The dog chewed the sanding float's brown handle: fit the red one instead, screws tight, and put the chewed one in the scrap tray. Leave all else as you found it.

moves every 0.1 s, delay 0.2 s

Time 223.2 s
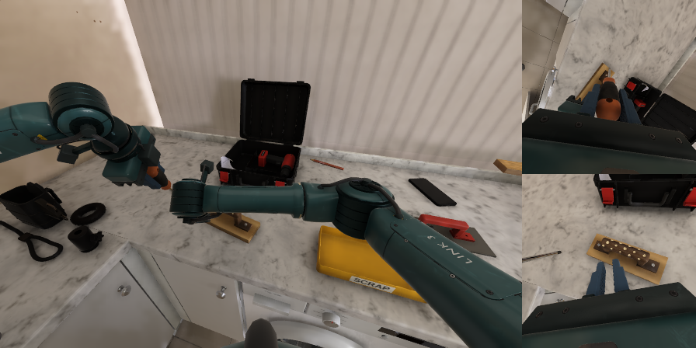C536 R463599347492575566599500511015e542558304 L436570333499585553502447585032e372536260 E500535

L496502487
L501501499500501500500
hold
L500500500
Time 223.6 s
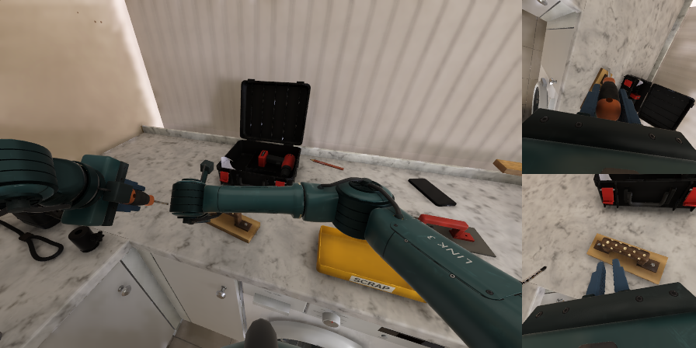C536 R463599347492574566599500511015e542558304 L432572323500577564510436576032e368539249 E500535

hold
hold
hold
hold
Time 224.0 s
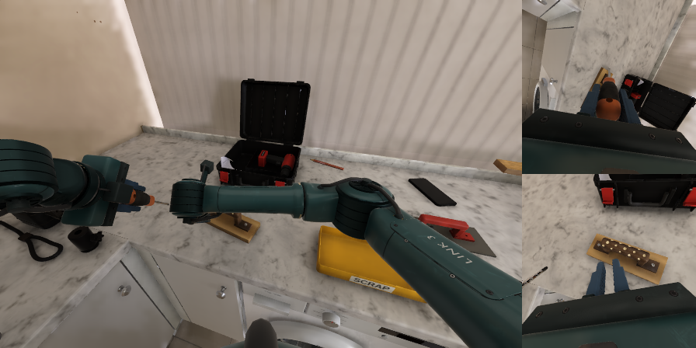C536 R463599347492574566599500511015e542558304 L432572323500577564510436576032e368539249 E500535

hold
E495500
E475501
E443503
E409505
E383506
